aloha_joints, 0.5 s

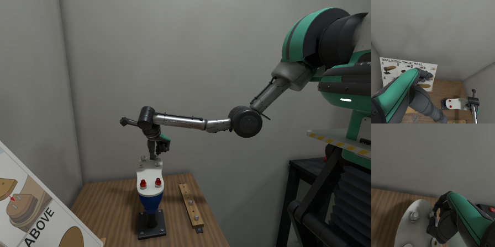R joints 31 8 10 63 -35 -104 100, 469 -440 170, 1 0 -100, -49 -87 -1, 5, tips 17 32 106, 18 60 108, 6 44 65, -10 41 58, -21 40 52. L joints 71 18 -25 100 57 -106 85, 497 32 646, -4 -73 -68, -93 -23 29, 96, tips 15 12 123, 21 -106 124, 4 -106 125, -13 -107 122, -28 -104 102. Torso joints 428. Base. Camera 514 262 494, -23 -94 -24, -97 23 2
[1.234, 0.313, -0.437, 1.739, 0.989, -1.842, 1.491, 1.00, 0.015, 0.012, 0.123, 0.021, -0.106, 0.124, 0.004, -0.106, 0.125, -0.013, -0.107, 0.122, -0.028, -0.104, 0.102, 0.549, 0.145, 0.179, 1.108, -0.603, -1.816, 1.747, 0.05, 0.017, 0.032, 0.106, 0.018, 0.060, 0.108, 0.006, 0.044, 0.065, -0.010, 0.041, 0.058, -0.021, 0.040, 0.052, 0.428, 0.000, 0.000, 0.000]

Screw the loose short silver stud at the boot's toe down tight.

[1.234, 0.312, -0.437, 1.738, 0.990, -1.842, 1.490, 1.00, 0.015, 0.012, 0.123, 0.021, -0.106, 0.124, 0.004, -0.106, 0.125, -0.013, -0.107, 0.122, -0.028, -0.104, 0.102, 0.752, 0.138, 0.279, 0.794, -0.648, -1.893, 2.068, 0.06, 0.017, 0.032, 0.106, 0.018, 0.062, 0.108, 0.006, 0.044, 0.064, -0.010, 0.040, 0.058, -0.021, 0.040, 0.053, 0.428, 0.000, 0.000, 0.000]
